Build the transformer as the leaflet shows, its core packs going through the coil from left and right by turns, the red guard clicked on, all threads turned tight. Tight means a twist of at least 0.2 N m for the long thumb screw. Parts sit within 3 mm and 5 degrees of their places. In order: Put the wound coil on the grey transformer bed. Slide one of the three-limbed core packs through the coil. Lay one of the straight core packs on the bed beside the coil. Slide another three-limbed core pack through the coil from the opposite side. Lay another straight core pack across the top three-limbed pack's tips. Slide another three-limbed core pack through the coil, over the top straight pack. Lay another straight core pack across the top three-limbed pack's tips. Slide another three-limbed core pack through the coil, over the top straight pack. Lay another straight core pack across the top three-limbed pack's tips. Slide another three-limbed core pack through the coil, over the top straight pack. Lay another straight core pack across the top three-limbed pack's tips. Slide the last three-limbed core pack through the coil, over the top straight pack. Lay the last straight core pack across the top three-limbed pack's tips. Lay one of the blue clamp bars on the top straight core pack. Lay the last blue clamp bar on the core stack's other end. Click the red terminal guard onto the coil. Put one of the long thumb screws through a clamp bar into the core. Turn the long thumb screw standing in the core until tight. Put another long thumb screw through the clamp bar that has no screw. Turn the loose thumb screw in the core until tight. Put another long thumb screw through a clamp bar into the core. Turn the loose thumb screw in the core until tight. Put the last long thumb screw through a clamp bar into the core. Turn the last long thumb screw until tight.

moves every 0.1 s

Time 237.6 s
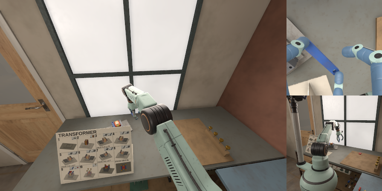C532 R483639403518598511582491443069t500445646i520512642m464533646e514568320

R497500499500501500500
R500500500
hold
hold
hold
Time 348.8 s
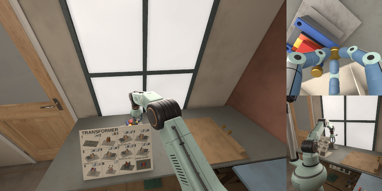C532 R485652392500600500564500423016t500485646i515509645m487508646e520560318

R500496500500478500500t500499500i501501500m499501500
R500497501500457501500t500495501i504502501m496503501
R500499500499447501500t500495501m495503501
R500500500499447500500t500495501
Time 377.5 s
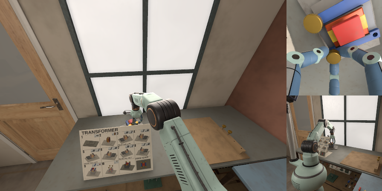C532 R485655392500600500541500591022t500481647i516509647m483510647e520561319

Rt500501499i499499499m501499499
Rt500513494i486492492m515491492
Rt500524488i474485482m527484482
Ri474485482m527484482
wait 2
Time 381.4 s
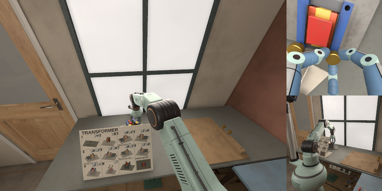C532 R485655393499600500596501528018t500483646i510510645m482507646e520562319

Ri471479474
hold
Ri472479474m537481471
Rt500521488i479484483m528485482
Rt500506497i493495496m509495496
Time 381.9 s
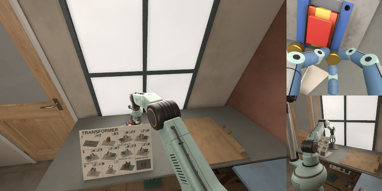C532 R485655393499600500596501528019t500482646i511510646m481507646e520562319

Rt500499500i501501500m499500500
Rt500497500i503502500m497501500
Rt500497500m498501500
hold
R500499500
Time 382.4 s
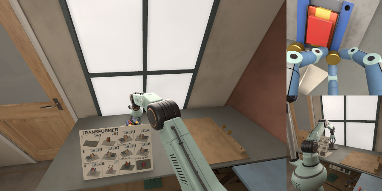C532 R485655393499600500596501528025t500479646i513512646m479509647e520562319

R500496499
R500493498i503501500m501501500
R500491498500499499500i505500501m501502500
R500493499500494499500i503499501m502501500
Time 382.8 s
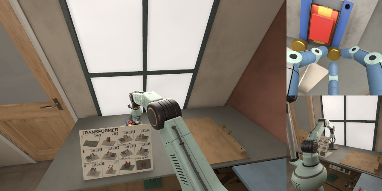C532 R485652392500600500595500530027t500479646i516512646m479510647e520560318

R500496500500475500500i502499501
R500499500500457500500i501499500m502501499
R500500500500448500500t500504499i495496498m506498498
R500500500499447500500t500501500i500499500m501500500
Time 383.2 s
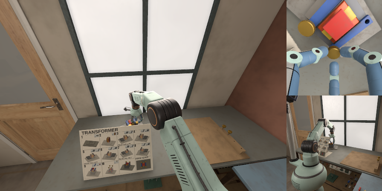C532 R485651392500600500558500582022t500480646i516510646m483510646e520559318

R500500500499448500500t500504499i494496498m506497498
R500500500499447501500t500499501i501500501m499501501
R500500500500447501500t500504499i494496498m506497498
R500501500500452500500t500499501i501501501m499501501
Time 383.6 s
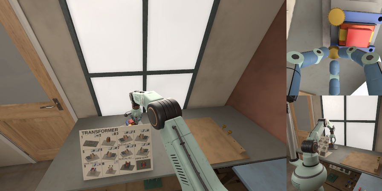C532 R485651392500600500482500598016t500483646i513507645m486508645e520560318

R500504500500472500500i503502501
R500507500500491500500t500500501i502501501m498501501
R500506500t500503499i496498499m503498499
R500504500500505500500t500505498i492495497m506496498
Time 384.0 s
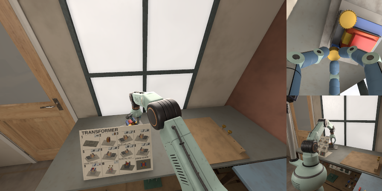C532 R485653393500600500467500595019t500482646i514509646m485509646e520560319

R500504500500524500500m506496497
R500504500500543500500
R500504500500552500500i493498497
R500504500500553499500i492501497m502494498
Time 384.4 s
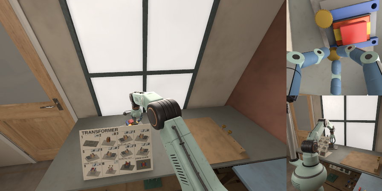C532 R485653393499600500519500598017t500482646i515504646m488511645e520560319

R500504500500554499500
R500504500500554500500i493503499m500492499
R501504500500554500500i494504499m500490498
R500505499500554500500
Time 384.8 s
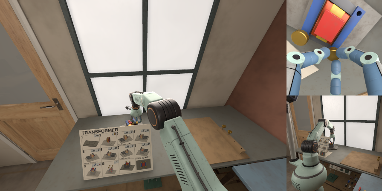C532 R485653393500600500589500546014t500483646i512506644m488511645e520560319

R500505499500553500500
R500505499500553500500
R499505499500554500500
R499505499500554500500
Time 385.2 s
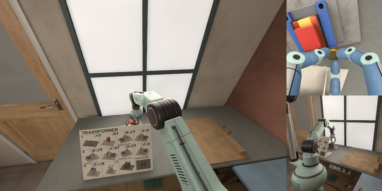C532 R485652393500600501595501469014t500484645i511506644m487509644e520560319

R498506500500553500500i497498499m503496499
R498506500500549500500
R498506500500529500500
R498505500499510500500
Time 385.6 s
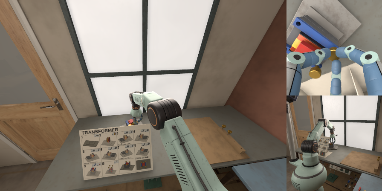C532 R485652393500600501565501424014t500485645i513504644m489511645e520560318

hold
hold
R498500500500501500500m502495499
R498495501500498500500t500499500i498503500m499497499
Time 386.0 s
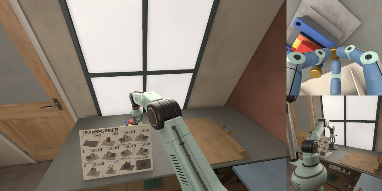C532 R485652392500600500565500424013t500485645i513505645m489510645e520560318

R499495501500482500500t500494501i503505501m495499501
R499497500500465500500t500492502i507505502m492502502
R500499499500458500500
R500500500499457501500i505503501
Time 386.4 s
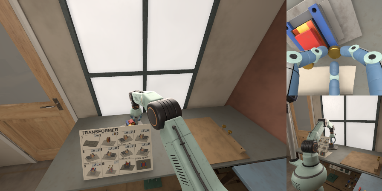C532 R485651392500600501594500466027t500478646i519510647m482511647e520559318

R500500500499456500500
R500500500500456500500t500499500
R500500500500456501500
R500500500499457500500
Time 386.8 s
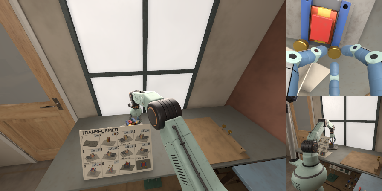C532 R485651392500600500595500532030t500477647i520511647m481511647e520559318

R500500500500457500500
R500501500500456500500
R501500500499456500500
R500501500499459500500
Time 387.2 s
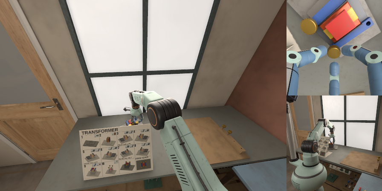C532 R485651392500600500554500584030t500477647i520511647m481511647e520560318

R500506500500474501500
R500511500
R500510500500499500500
R500507500
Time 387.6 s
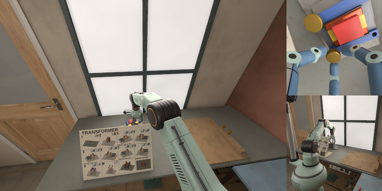C532 R485654392500600500541500591030t500477647i520511647m481511647e520561319

hold
Rt500505500i496498500m505497500
hold
Rt500505500i496498500m505497500
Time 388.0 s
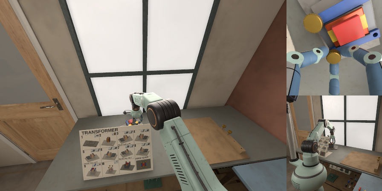C532 R485655392500600500541500591023t500480647i517510647m483510647e520561319

Rt500500499i495497500m501499499
hold
Rt500502499i499499499m503498498
Rt500514495i486492492m518490491
Rt500523489i476486483m528484482
Rt500523488i474485482m528484481
hold
Rt500521489
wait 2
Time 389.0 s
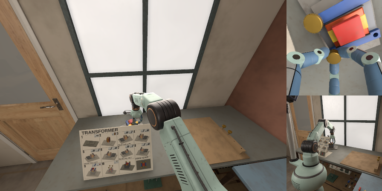C532 R485655392500600500541500591018t500482646i514508646m485509646e520561319

R500500500500508500500
R500500500500516500500
R500499500500518500500
R499499501500519500500t500524487i471485479m528480479
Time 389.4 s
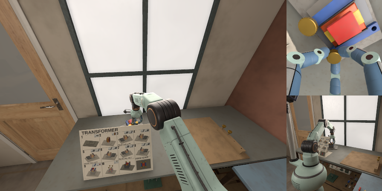C532 R485655392500600500555500584018t500482646i515507646m486510646e520561319

R499500501500519500500t500521489i473488482m524481482
R499499501501519500500t500524487i469488479m526478479
R499499501501519500500t500526484i465488475m527475476
R499499501500518500500t500529482i462487471m529472472
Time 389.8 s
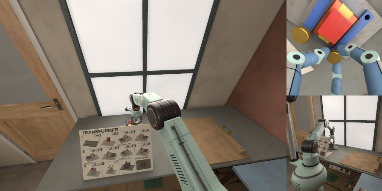C532 R485655392500600500576500565018t500483646i517504646m489513646e520561319

R499499501500514500500i461489471m527471472
R499499501501509500500m526469472
R499499501500507500500i462492472m526468472
R500499500500506500500m526467472
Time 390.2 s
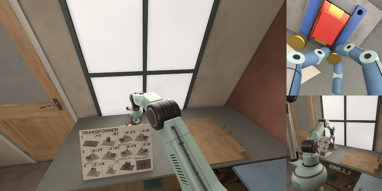C532 R485655392499600500587501549017t500483646i515502645m490515646e520561319

R500499500500506500500i462494473m525466471
R500499500500507500500
R500499500501507500500t501528482i462496474m524464471
R500499500501507500500
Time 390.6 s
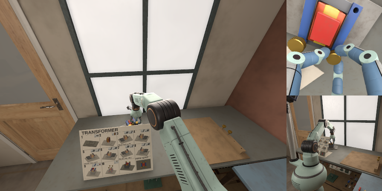C532 R485655392500600500591500541017t500483646i515502645m490514646e520561319

R500500500500498500500t501528482i462497474m524463470
hold
Rt501528482i462498474m524462470
R500500499500501500500
